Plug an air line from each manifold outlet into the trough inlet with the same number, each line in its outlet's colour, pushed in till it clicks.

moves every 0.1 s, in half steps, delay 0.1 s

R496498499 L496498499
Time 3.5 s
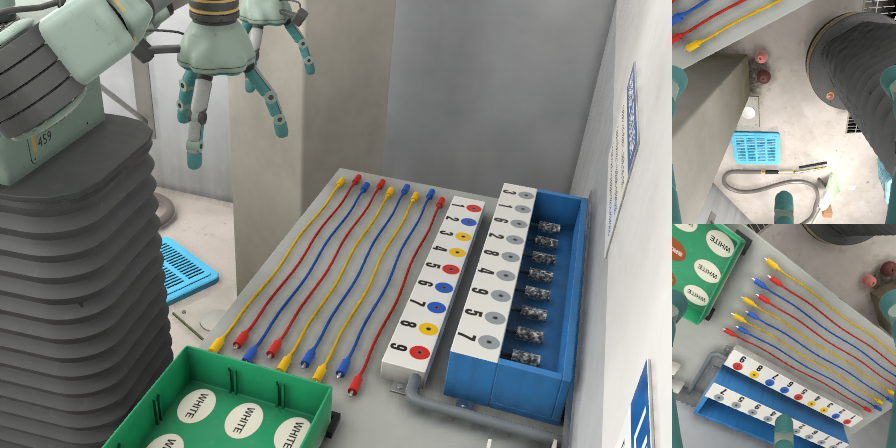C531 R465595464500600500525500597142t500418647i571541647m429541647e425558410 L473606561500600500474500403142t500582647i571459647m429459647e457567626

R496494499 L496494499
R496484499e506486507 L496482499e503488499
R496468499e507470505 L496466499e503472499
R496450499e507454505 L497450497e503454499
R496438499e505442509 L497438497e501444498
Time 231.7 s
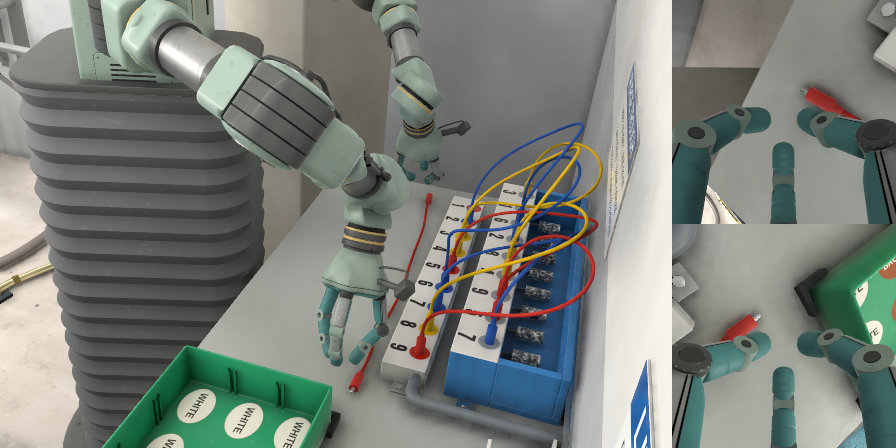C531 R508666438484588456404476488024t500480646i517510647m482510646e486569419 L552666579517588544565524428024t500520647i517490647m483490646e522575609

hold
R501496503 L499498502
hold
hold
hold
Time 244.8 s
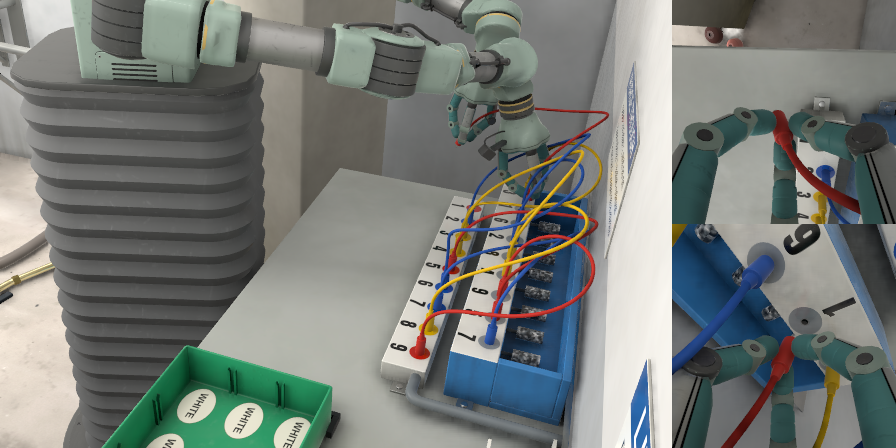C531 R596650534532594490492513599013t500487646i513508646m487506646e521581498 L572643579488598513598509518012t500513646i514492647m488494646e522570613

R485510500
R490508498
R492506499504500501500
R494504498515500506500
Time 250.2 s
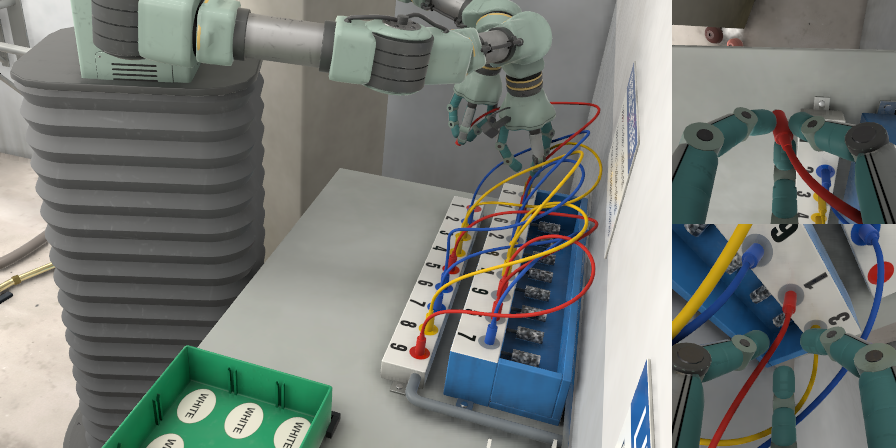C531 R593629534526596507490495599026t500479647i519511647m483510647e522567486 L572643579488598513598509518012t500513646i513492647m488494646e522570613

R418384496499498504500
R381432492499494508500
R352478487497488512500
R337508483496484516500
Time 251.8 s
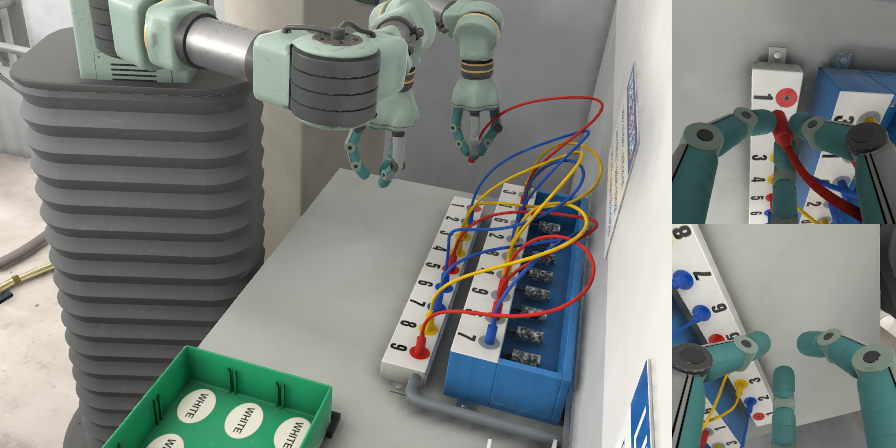C531 R518627495490599503456493589024t500480647i517510647m483510647e495564427 L575645562513599490595490531012t500513646i513492647m488494646e520579621

R453518439496488511500 L503548471486492486500
R475510466 L501566486
R489502489 L500570496
L497558501i496502498m502501499
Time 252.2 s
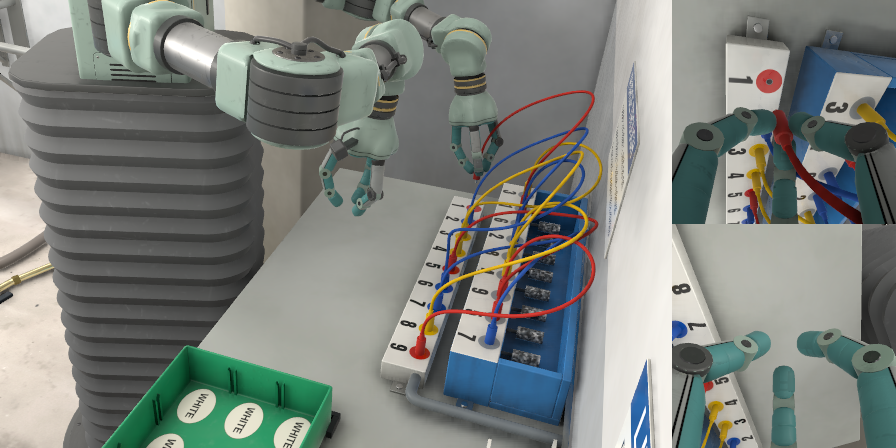C531 R510631485483599500451491586024t500480647i517510647m483510647e489565422 L576653556521596483592486536012t500513646i513492647m488494646e518588620

L497538503
hold
hold
hold
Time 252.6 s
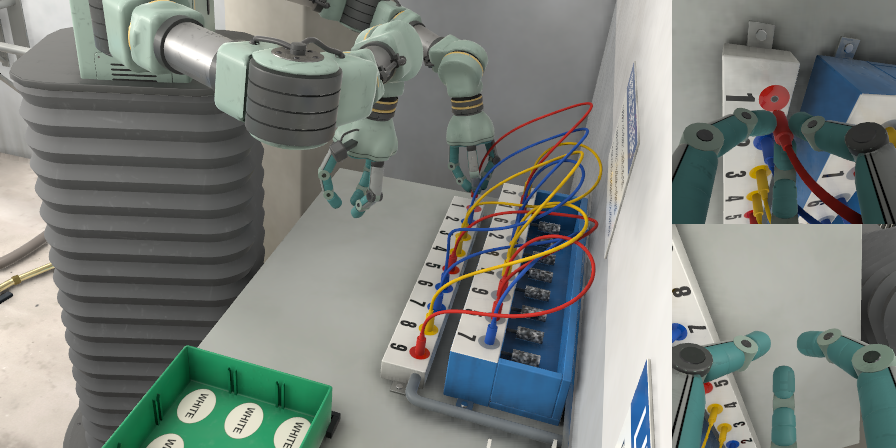C531 R510631485483599500451491586024t500480647i517510647m483510647e489565422 L576660556521596483592486536012t500513646i513492647m488494646e517591619

hold
hold
R500498504 L499498504
R502498507
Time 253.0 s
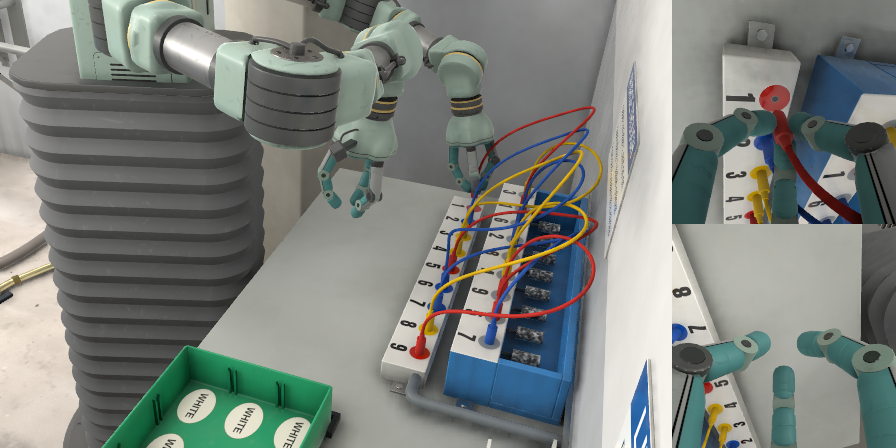C531 R510631484483599500451492587024t500480647i517510647m483510647e489565422 L576660556521596483592486536012t500513646i513492647m488494646e517591619

L499498504
hold
hold
L497496503
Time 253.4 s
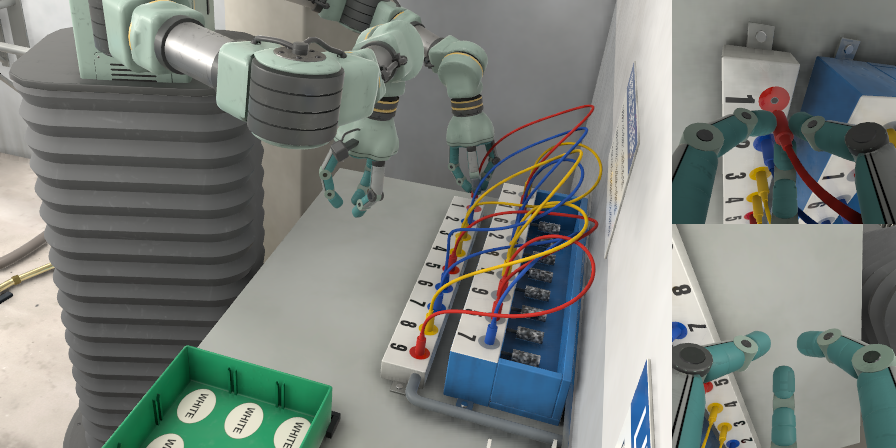C531 R511631485483599500451492587024t500480647i517510647m483510647e490565422 L576660557521596483592486536012t500513646i513492647m488494646e517591619

hold
L497498503
L499504502
L501510503
L501516503
L501518503
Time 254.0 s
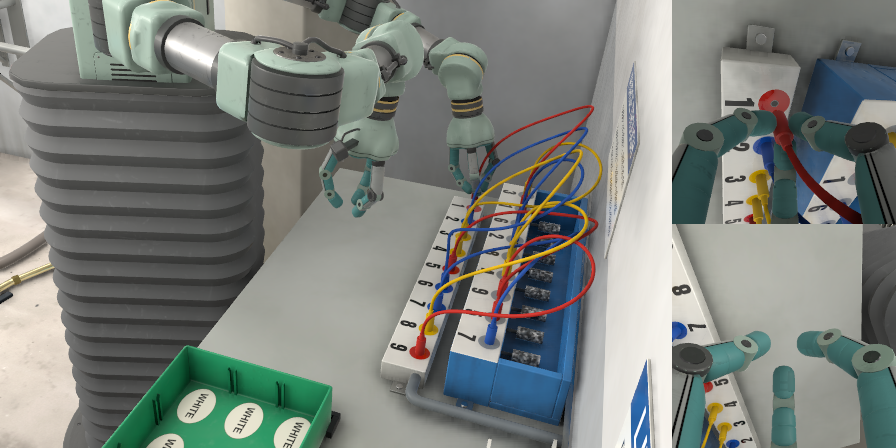C531 R511631485483599500451492587024t500480647i517510647m483510647e490565422 L577662557521596483592486536012t500513646i513492647m488494646e517592618

L499516502503500503500
L497510501507500509500
L500504500515500517500
L501500498522500526500
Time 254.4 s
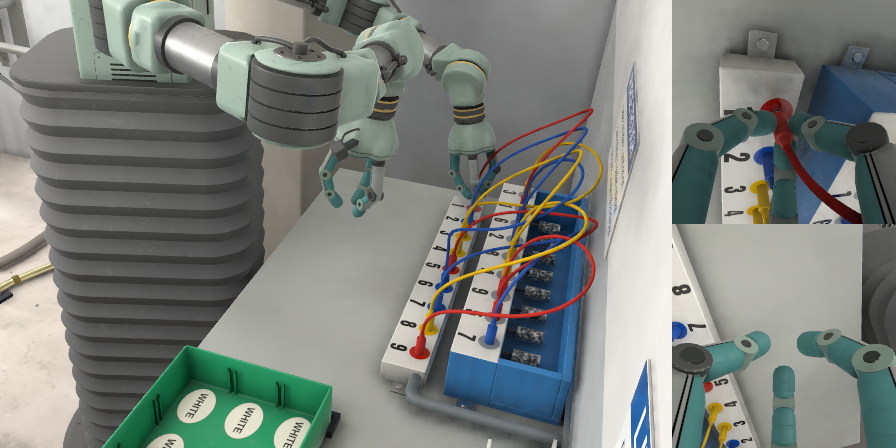C531 R511631485483599500451492587024t500480647i517510647m483510647e490565422 L577665557517598487593489535011t500513646i513492646m488494646e518592614

L501498496524500527500
L500496496519500523500
L498496499512500513500
hold
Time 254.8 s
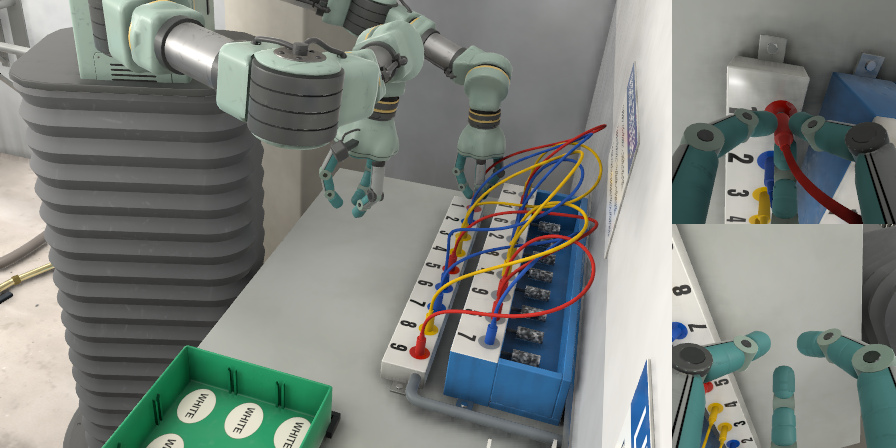C531 R511631485483599500451491587024t500480647i517510647m483510647e490565422 L577665556503600498594498534011t500513646i512493646m488494646e520588599

hold
hold
hold
hold
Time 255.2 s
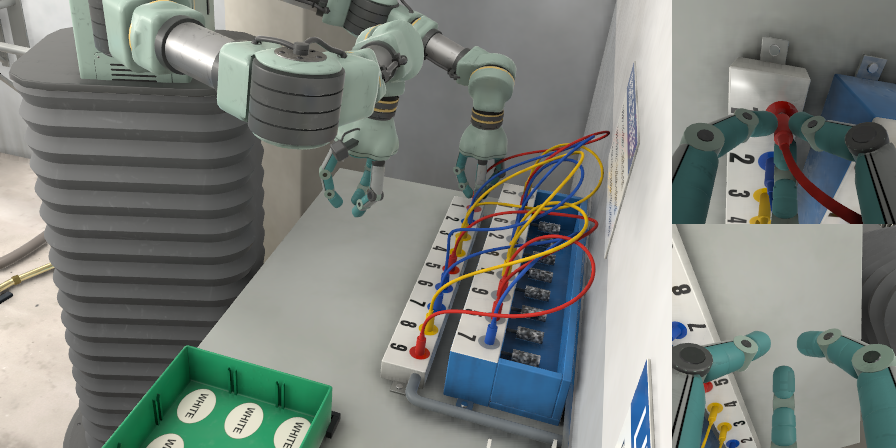C531 R511631485483599500451492586024t500480647i517510647m483510647e490565423 L577665557502600499594498534011t500513646i512493646m488494646e520588598

hold
L493498502
hold
hold
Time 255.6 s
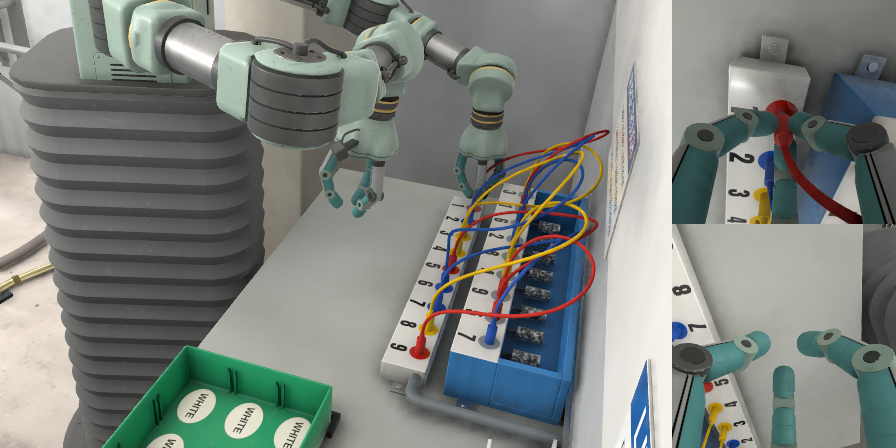C531 R511631485483599500451491587024t500480647i517510647m483510647e490565422 L577665556502600499594498534011t500513646i512493646m488494646e520588598

hold
hold
hold
Lt500496498i494504497m506502497
Lt500491495i487508492m513506493
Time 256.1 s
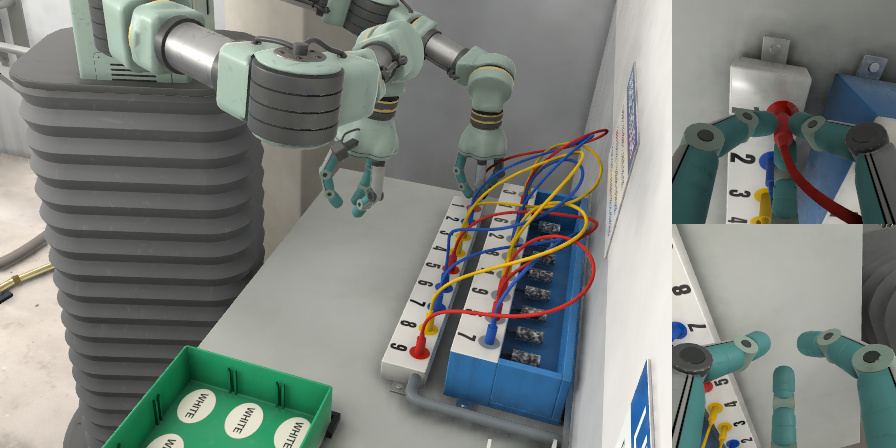C531 R511631485483599500451492587024t500480647i517510647m483510647e490565423 L577665557502600499594498534011t500513646i512493646m488494646e520588598

Lt500485492i480511487m520510488
Li481511487
L495498502
hold
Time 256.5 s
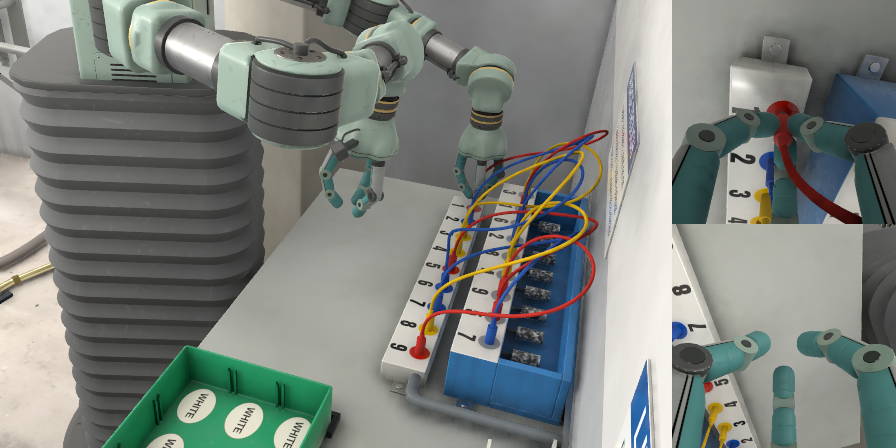C531 R511631485483599500451492587024t500480647i517510647m483510647e490565422 L577665557502600499594498534008t500512645i511494646m489495645e520588598

L495502502
L495508502
L495516502499500497500
L495526502t500484491i479512485m521511486
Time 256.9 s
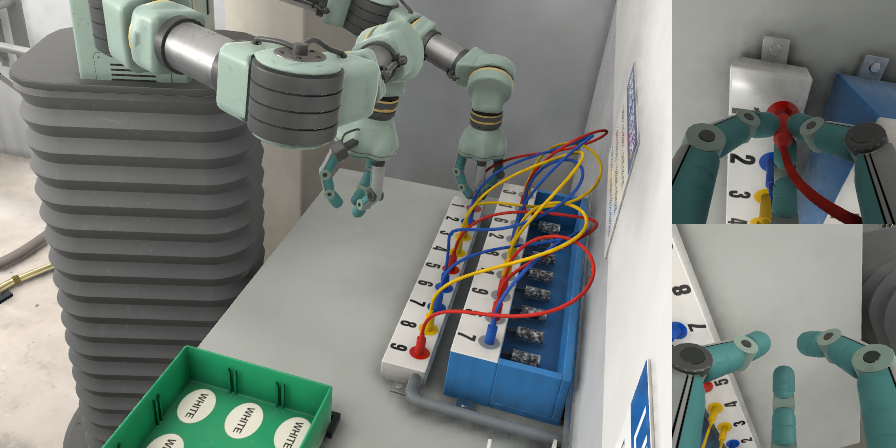C531 R511631485483599500451492587024t500480647i517510647m483510647e490565423 L577666556503600499594498534008t500512645i511494645m489495645e520589598

L495532502499500497500t500482489i476514483m524512483
L495538502499500497500t500480488i474515481m526514481
L492542503m526513481
L494538504
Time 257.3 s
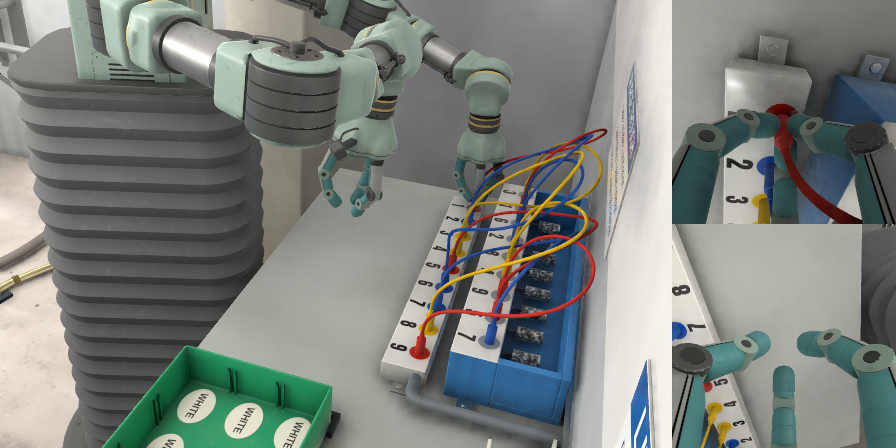C531 R510631485483599500451492587024t500480647i517510647m483510647e490565423 L577668556505600498594496534007t500511645i510494644m490496644e519590598

L494530504
L494520504501500503500
L494510504502500505500
L494500504
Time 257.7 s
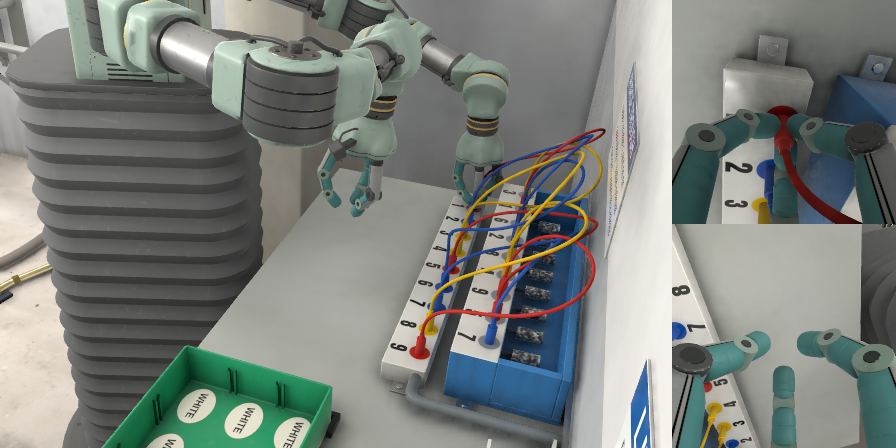C531 R510631485483599500451492587024t500480647i517510647m483510647e490565423 L577668556505600498594496535007t500511645i510494644m490496644e519590597

L494496504502500505500
L494496504
R495496502500500500500 L494496504
hold
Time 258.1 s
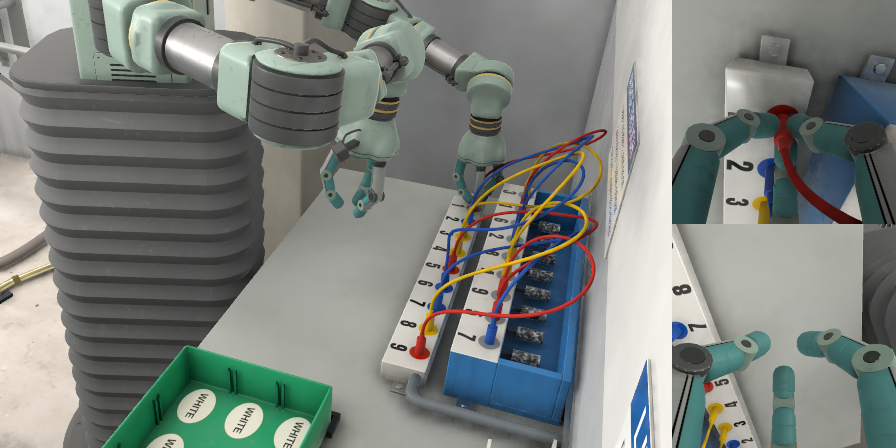C531 R511631485483599500451491587024t500480647i517510647m483510647e490565423 L577668556503600499594498534007t500511645i510494645m490496645e520590597

hold
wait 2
Lm525513482
Lt500486492i481511487m519509488
Lt500499498i495503497m505501497
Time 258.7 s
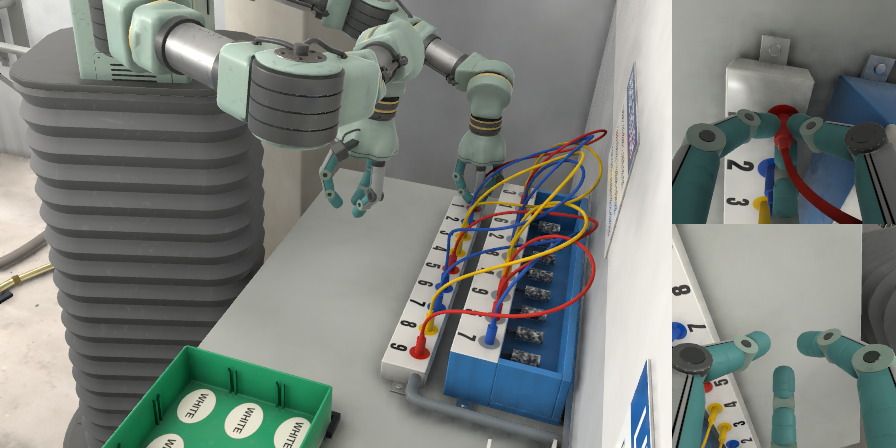C531 R511631485483599500451491587024t500480647i517510647m483510647e490565423 L577668556503600499594498534008t500512645i510494645m489496645e520590597

Lt500507501i506497501m495495501
Lt500508502i507496502m493494502
Lt500508502i508495502m493493502
Lt500504501i504497501
L496494500t500501500i501499500m496497501
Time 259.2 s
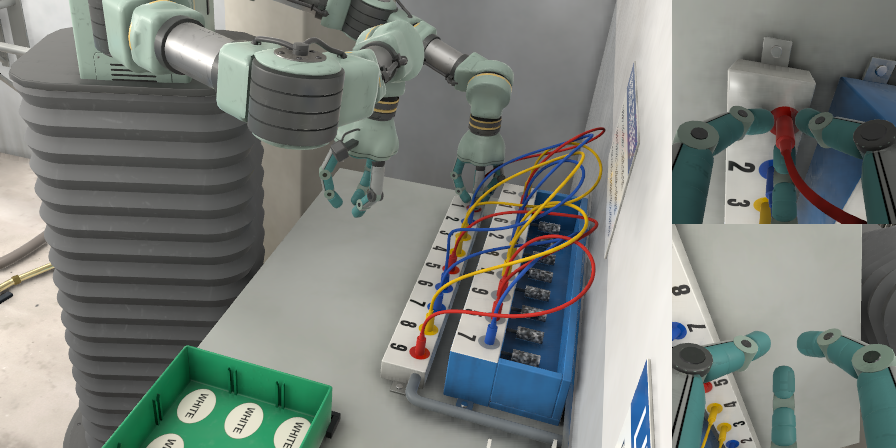C531 R511631485483599500451491586024t500480647i517510647m483510647e490565423 L577668557503600499594498535024t500521647i517490647m483490646e519590597

L496488500t500499500
L496472500
R497496501 L497452503
L497422503m500499500
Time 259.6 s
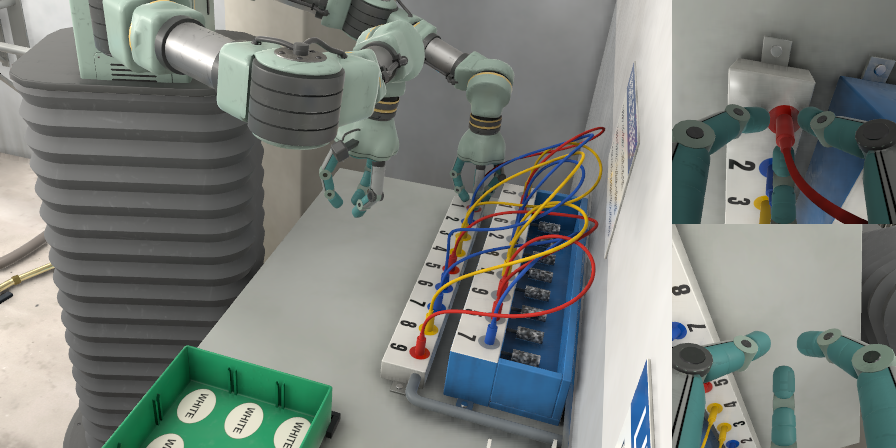C531 R511631485483599500451491586024t500480647i517510647m483510647e490565423 L577666556502600499594498534026t500520647i518490647m481489647e520588598

L495398502
L494370504m501500500
L491352505m501501500e509418527
L489342506m501502500
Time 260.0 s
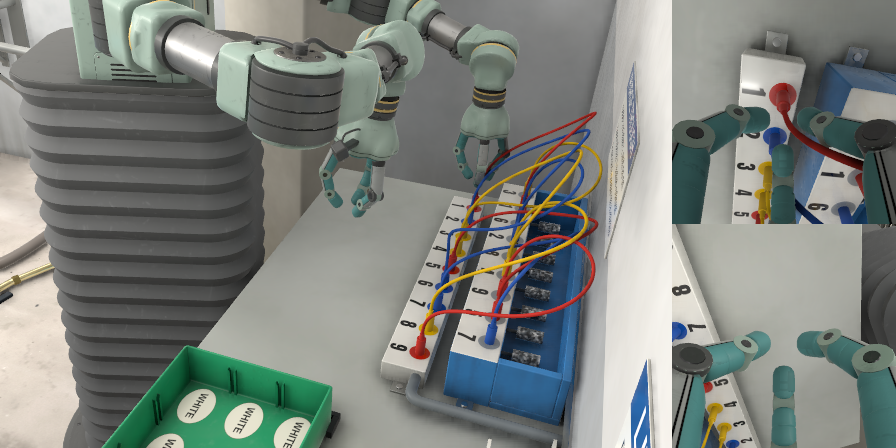C531 R511631485483599500451491586024t500480647i517510647m483510647e490565422 L577648557503600499594498534026t500520647i518490647m481488647e522575604

L478344506m501502500
L449372510499494502500
L417408510499486502500
R499494497500504500500 L386462507499468502500
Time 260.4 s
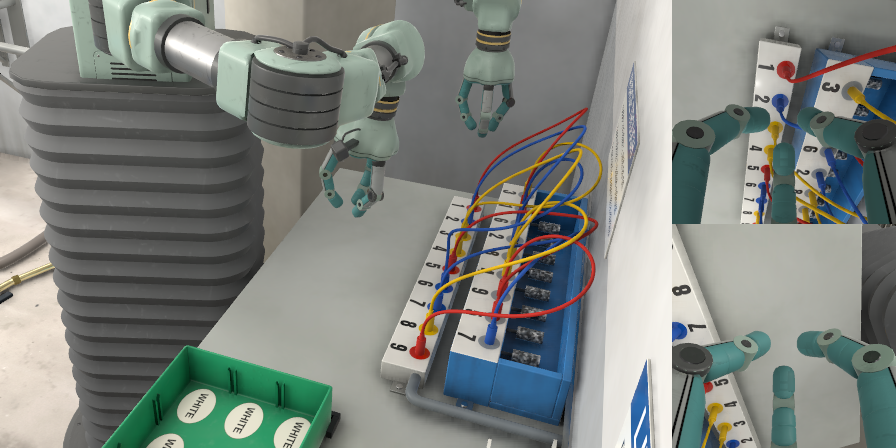C531 R511631485483599500451491587024t500480647i517510647m483510647e490565422 L572624557503600499593498536025t500520647i518490647m482490647e522562613

R502488490500512500500 L376500494499454502500
R509470467500534500500 L385514474499442504500
R516452444500556500500 L404502456499440504500
R522438423500574500500 L422484441500438504500
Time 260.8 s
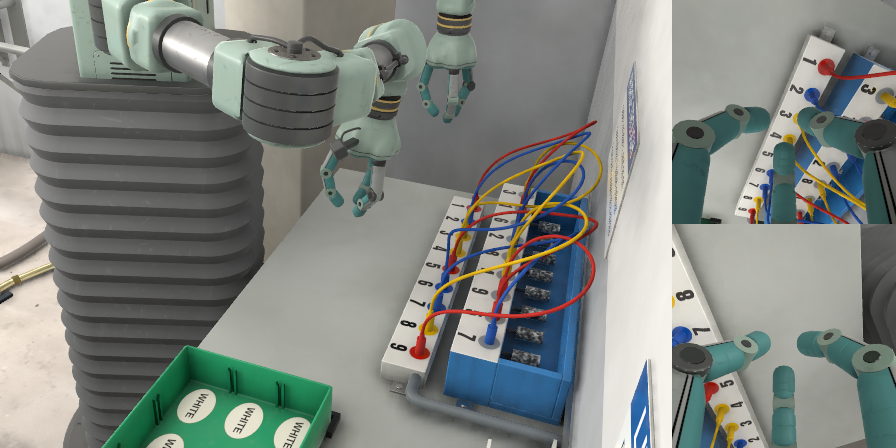C531 R512628482483598502461491592024t500480647i517510647m483510647e485563419 L552622556502600499580499559025t500520647i518490647m482490647e521564619

R524434417500580500500 L432476437500440504500
R520440426500572500500 L445476442500448504500
R515452446499556502500 L458480458499460502500
R507470471499534502500 L475488477499476502500
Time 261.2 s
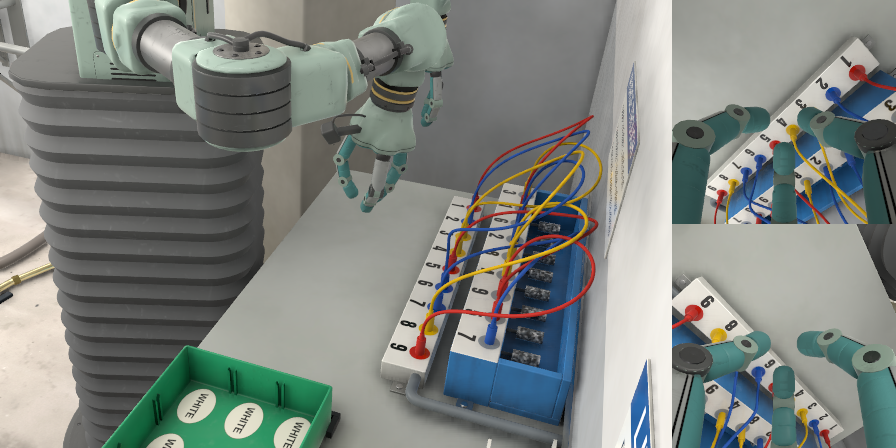C531 R516618468485598510504491599024t500480647i517510647m483510647e475561412 L541619545500600500556500583025t500520647i518490647m482490647e522565612

R504484491
hold
hold
hold
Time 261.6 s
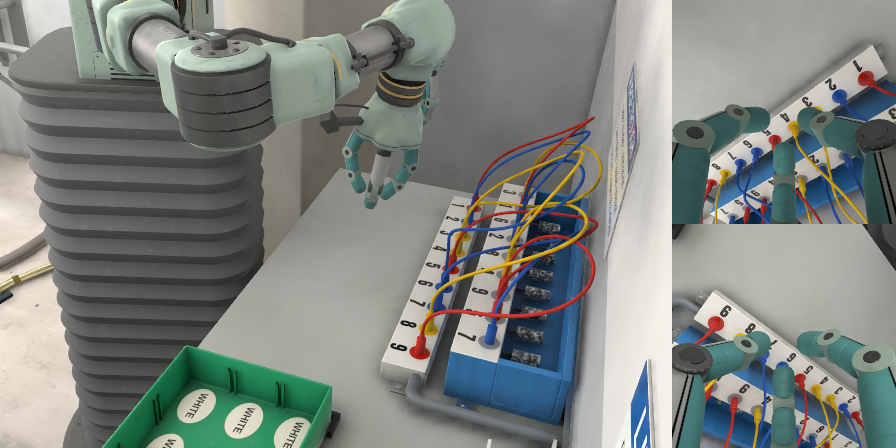C531 R517616466486598511515491599024t500480647i517510647m483510647e474560412 L539618543500600500550500587025t500520647i518490647m482490647e522565611

hold
hold
L497496503
R497498501
